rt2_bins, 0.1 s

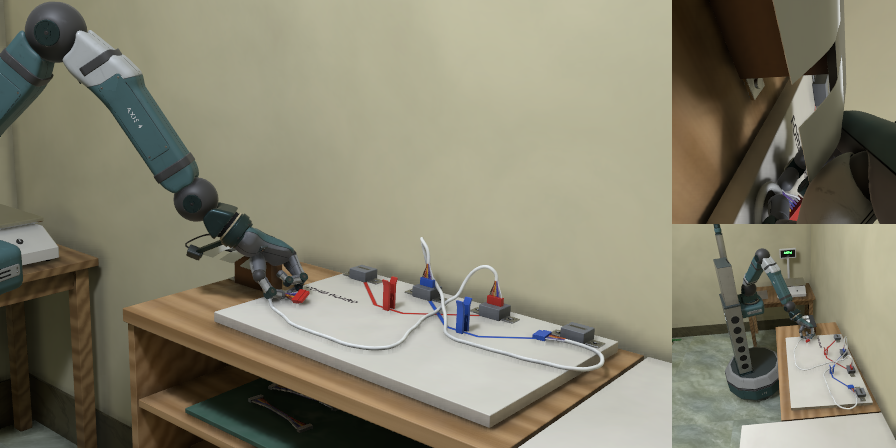R 271 -565 22, -29 -57 -77, 89 -46 0, 1, tips 17 34 107, 19 55 108, 6 43 75. Base. Camera -1012 -1205 505, 89 39 -24, 40 -92 2

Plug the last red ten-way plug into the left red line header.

0 128 128 128 128 128 128 255 128 125 128 128 130 128 128 128 128 128 128 128
